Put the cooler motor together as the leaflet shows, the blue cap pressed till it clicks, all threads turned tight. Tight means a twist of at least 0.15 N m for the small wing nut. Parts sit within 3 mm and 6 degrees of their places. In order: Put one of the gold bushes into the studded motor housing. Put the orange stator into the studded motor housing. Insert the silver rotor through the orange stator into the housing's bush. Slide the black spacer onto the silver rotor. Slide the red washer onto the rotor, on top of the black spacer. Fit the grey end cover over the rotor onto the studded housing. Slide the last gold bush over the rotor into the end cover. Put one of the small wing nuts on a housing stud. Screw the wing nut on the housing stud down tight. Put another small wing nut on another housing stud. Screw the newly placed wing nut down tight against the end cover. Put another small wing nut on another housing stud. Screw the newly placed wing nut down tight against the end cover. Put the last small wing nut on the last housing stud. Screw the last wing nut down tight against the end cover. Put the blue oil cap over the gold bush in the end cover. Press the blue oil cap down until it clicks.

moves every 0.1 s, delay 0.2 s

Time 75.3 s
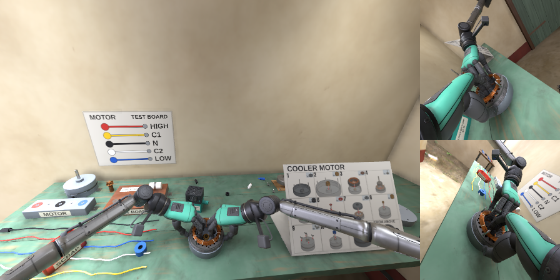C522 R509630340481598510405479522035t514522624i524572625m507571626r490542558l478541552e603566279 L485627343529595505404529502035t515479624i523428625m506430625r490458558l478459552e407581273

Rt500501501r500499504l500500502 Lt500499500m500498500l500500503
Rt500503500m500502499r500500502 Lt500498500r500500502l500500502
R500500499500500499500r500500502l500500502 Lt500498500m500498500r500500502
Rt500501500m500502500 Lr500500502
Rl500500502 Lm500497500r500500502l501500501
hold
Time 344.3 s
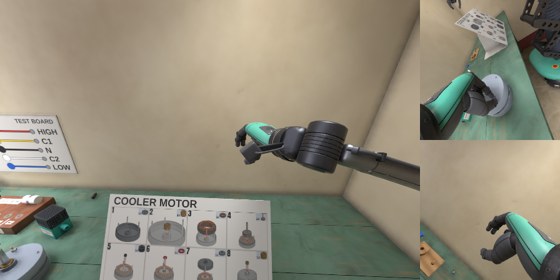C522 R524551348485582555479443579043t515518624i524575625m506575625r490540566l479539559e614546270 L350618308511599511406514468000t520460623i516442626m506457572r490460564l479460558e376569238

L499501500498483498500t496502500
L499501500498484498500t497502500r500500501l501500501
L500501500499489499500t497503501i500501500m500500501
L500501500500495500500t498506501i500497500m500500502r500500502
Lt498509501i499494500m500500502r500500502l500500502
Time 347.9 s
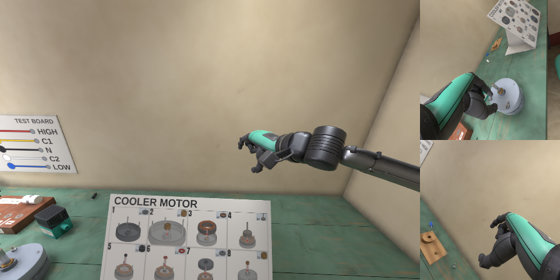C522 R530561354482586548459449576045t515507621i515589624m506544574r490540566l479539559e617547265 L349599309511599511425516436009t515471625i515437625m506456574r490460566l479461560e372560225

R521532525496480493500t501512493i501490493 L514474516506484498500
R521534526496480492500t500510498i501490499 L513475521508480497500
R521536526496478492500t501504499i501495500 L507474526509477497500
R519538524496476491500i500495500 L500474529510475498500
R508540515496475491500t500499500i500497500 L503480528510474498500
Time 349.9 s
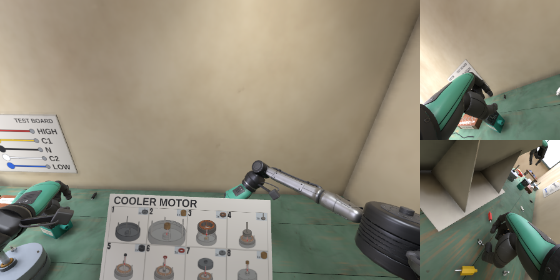C522 R524629357500600500404500473012t517528606i517566608m506543574r490540566l478539559e581566294 L394586337481582554528557423009t515471625i515437625m506456574r490460566l479461560e387592215

hold
R500502500
R500505500499499500500
R501511500
R501517500500498501500
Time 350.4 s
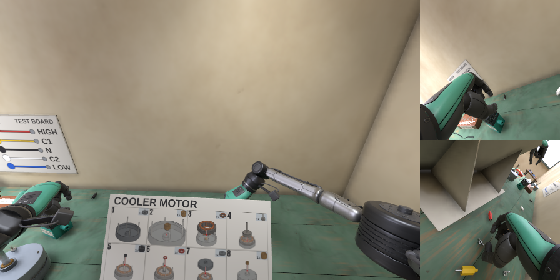C522 R524630358500600500404500473012t517528606i517566608m506543574r490540566l478539559e581565294 L394586337481582554528557423009t515471625i515437625m506456574r490460566l479461560e387592215

R501520500 L500500500
R500520500500499500500
R501516500
R500512499
R500508500
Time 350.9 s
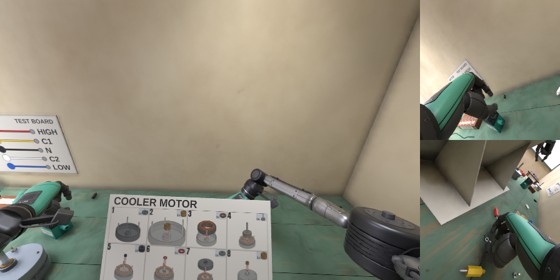C522 R525639358500600499405499470012t517528606i517566608m506543574r490540566l478539559e577569295 L394586337481582554528557423009t515471625i515437625m506456574r490460566l479461560e387592215

R500505500
R500502500
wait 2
R500500500
R499499500
R499500500
hold
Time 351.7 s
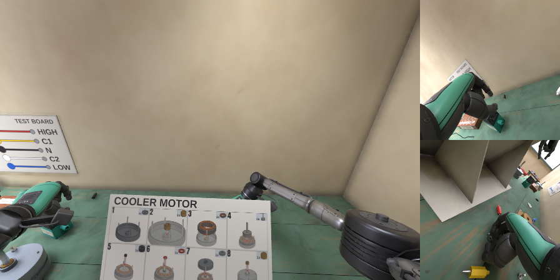C522 R525642358500600499405499470012t517528606i518566607m506543574r490540566l478539559e575571295 L394586337481582554528557423009t515471625i515437625m506456574r490460566l479461560e387593215

R500501499
Rt500503500i500498500
Rt500505500i500495500
hold
Ri501495500
Ri501496500
Rt501501500i501496500
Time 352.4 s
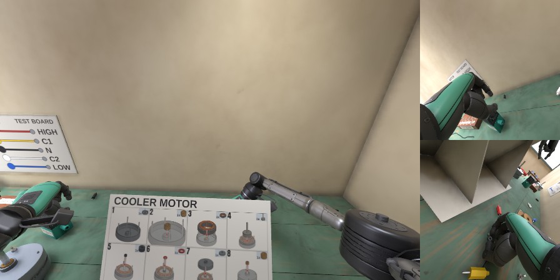C522 R524642358500600499405499470007t517531606i518563607m506543574r490540566l478539559e575571295 L394586337481582554528557423009t515471625i515437625m506456574r490460566l479461560e387592215

Rt500502500i500496500
Rt500503500i500496500
Rt500504500i500496500
Rt501500500i500499500
Rt501502499i501498499m500500498r500500498l501500499
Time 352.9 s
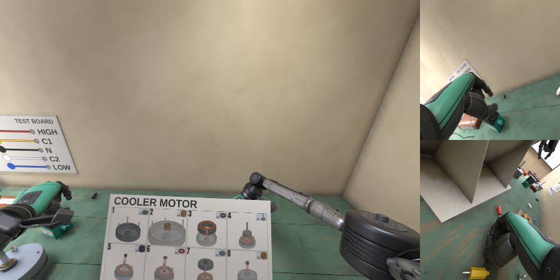C522 R524642358500600499405499470001t517534606i519557607m506543574r490540566l478539559e575571295 L394586337481582554528557423009t515471625i515437625m506456574r490460566l479461560e387592215

Rt501502498m500500497r500500497l501500497
Rt500504498i500496498m500500497
Rm500500497r500500497l501500497
Rm500500497r500500497
Rm500500497l500501498
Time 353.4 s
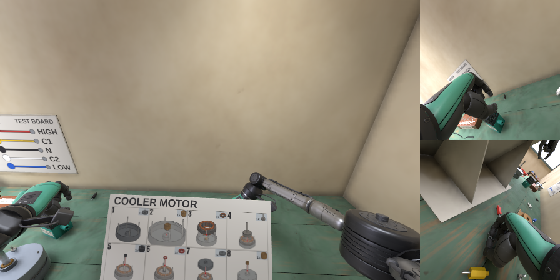C522 R524642358500600499405499470000t518535606i519556607m506543571r490540563l479539557e575571295 L394586337481582554528557423009t515471625i515437625m506456574r490460566l479461560e387592215

Rm500500497r500500497l500501498
hold
R500499500m500500497r500501498l500501498
R500497500
R500492500
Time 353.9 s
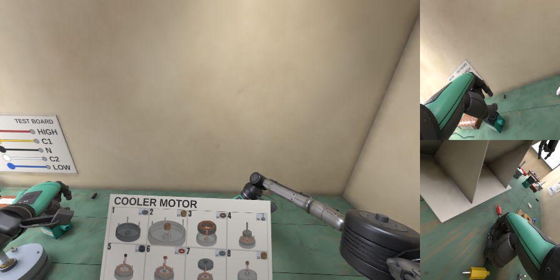C522 R524642358500600499405499470000t517535606i519556607m506544567r490540559l479540554e575571295 L394586337481582554528557423009t515471625i515437625m506456574r490460566l479461560e387592215

R500486500m500501499r500501499
R501479501500501500500
R501473502500503500500
R503468506500509500500e516485499
R505466511500516500500e519483498
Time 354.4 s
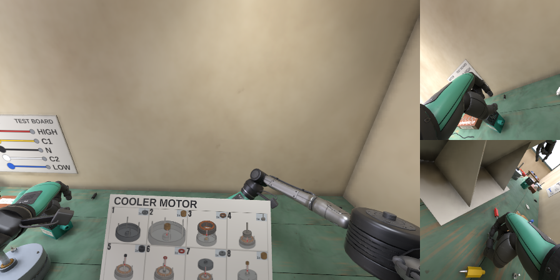C522 R524636358500600499404500471000t517535606i519556607m506544564r490541558l479541552e578569294 L394586337481582554528557423009t515471625i515437625m506456574r490460566l479461560e387592215

R506466516500523501500e520484496
R506466519499528501500
R505464521500531500500
R503464521500531500500
R501464521500531500500
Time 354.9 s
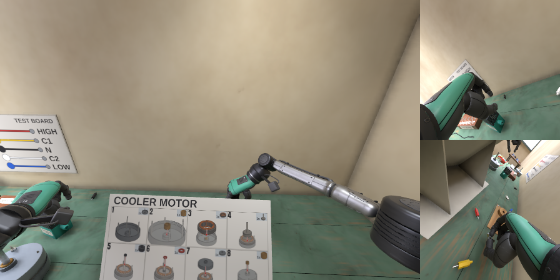C522 R527618364499600499400499504000t517535606i519556607m506544564r490542558l479541552e587560293 L394586337481582554528557423009t515471625i515437625m506456574r490460566l479461560e387592215

R501465520500531500500
R503465517500531500500e508477497
R505465511500531501500e509476497
R508467502500530501500e513478493
R509472493500528500500e515481490
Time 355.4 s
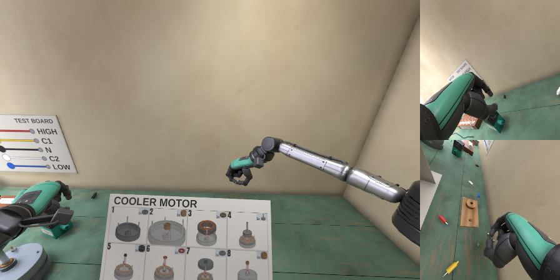C522 R528599375500600500419500558000t517535606i519556607m506544564r490542558l479541552e592550291 L394586337481582554528557423009t515471625i515437625m506456574r490460566l479461560e387592215

R509478491500521500500
R506486492499513500500
R503494496499507500500
hold
hold
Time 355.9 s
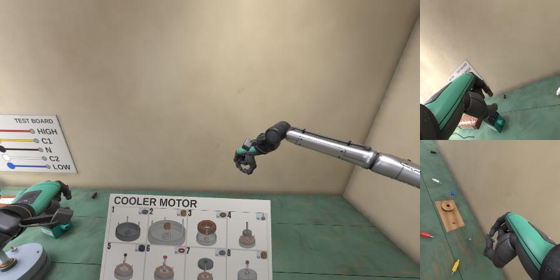C522 R532586374499600501450499587000t517535606i519556607m506544564r490542558l479541552e599541287 L394586337481582554528557423009t515471625i515437625m506456574r490460566l479461560e387592215

hold
hold
B500503500
B500508501
B500513502
B499518503
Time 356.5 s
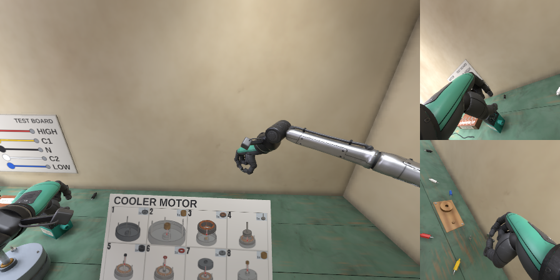C522 R532586373499600500452499588000t517535606i519556607m506544564r490542558l479541552e599541286 L394586337481582554527557423009t515471625i515437625m506456574r490460566l479461560e387592215

B499523503
B499528503
B499533504
B499537505
B499541505
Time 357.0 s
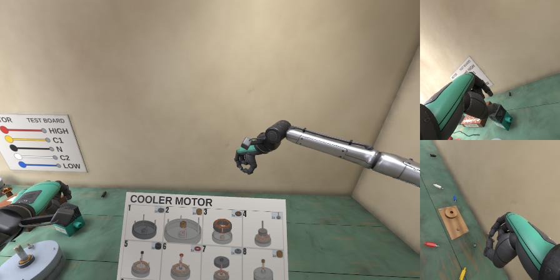C522 R532586373499600500452499588000t517535606i519556607m506544564r490542558l479541552e599541287 L394586337481582554528557423009t515471625i515437625m506456574r490460566l479461560e387592215

B498545505
B498548506
B498551507
Rt500502500i501496498r499501499 B498554507
B498557507
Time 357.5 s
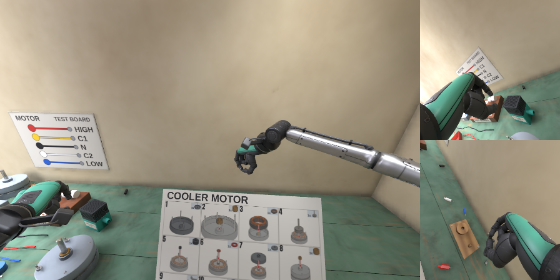C522 R533586373499600500452499588000t517535606i519556607m506544564r490542558l479541552e599541286 L394586337481582554528557423009t515471625i515437625m506456574r490460566l479461560e387592215

B498559507
B498560508
B498561508
B498561508
B497562507
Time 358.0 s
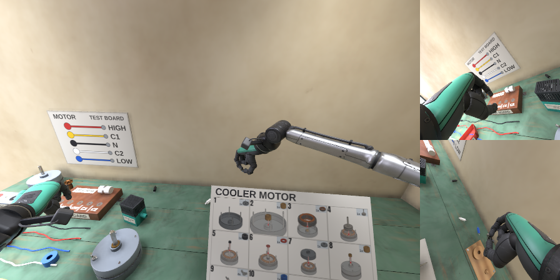C522 R533586373499600500452499588001t517534607i519556607m506544564r490542557l478541552e599541286 L394586337481582554528557423009t515471625i515437625m506456574r490460566l479461560e387592215

B497561508
B498561508
B498559508
B498558507
B498555507
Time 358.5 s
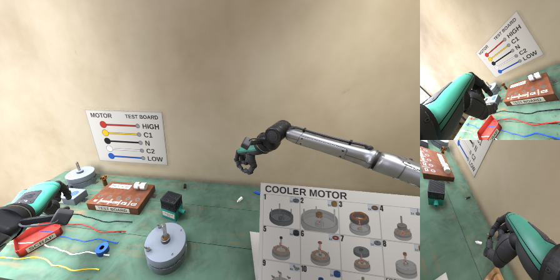C522 R533586373499600500452499588001t517534607i519556607m506544564r490542557l478541552e599541287 L394586337481582554528557423009t515471625i515437625m506456574r490460566l479461560e387592215

B498553506
B498549506
B498546506
B498543506
Rt500504498 B499539505
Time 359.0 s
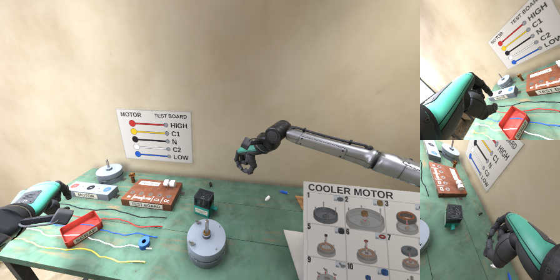C522 R533586373499600500452499588001t517534607i519556607m506544564r490542557l478541552e599541287 L394586337481582554528557423009t515471625i515437625m506456574r490460566l479461560e387592215

B499534504
B499530504
B499525503
B500520502
B500515502
